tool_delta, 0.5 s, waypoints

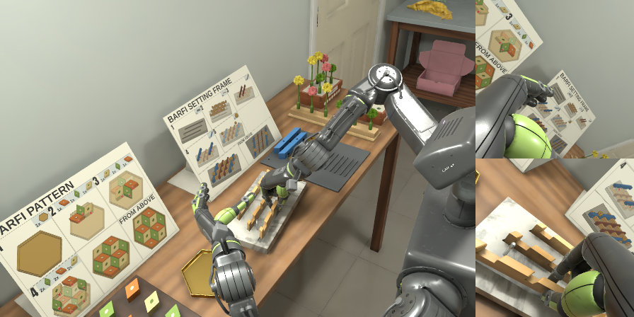R 48 865 946, 0 100 1, -89 0 46, 0, tips 15 36 125, 16 56 125, 6 45 63, -10 42 56, -22 41 51. L -67 639 748, 41 -11 91, 90 -9 -42, 96, tips 15 12 123, 21 -106 124, 4 -106 125, -13 -107 122, -28 -104 102. Base. Camera 932, -4 59 81, 100 7 0

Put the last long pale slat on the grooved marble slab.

R499499504500500500500t503514495i502487495m500500500r500500500l500501499 L500500499500500500500 B500500500
